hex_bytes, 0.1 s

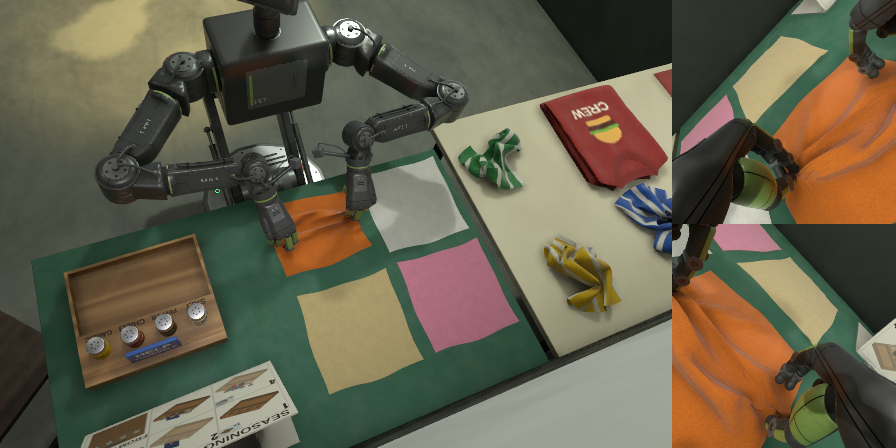R -7 1189 543, 0 100 0, 56 0 -83, 38, tips 15 20 124, 24 73 125, 6 73 125, -10 41 65, -22 39 60. L 170 1175 620, 0 100 0, -17 0 98, 0, tips 16 -42 122, 25 -52 125, 6 -53 124, -10 -43 56, -22 -42 51. Base. Camera 1216, 10 89 44, 99 -11 0

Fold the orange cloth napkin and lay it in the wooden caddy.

7FE7FE8208008008009AB800800800800800800800800800800800800800800800800800800800800800FFF800800800800800800800800800800800800800800800800800800
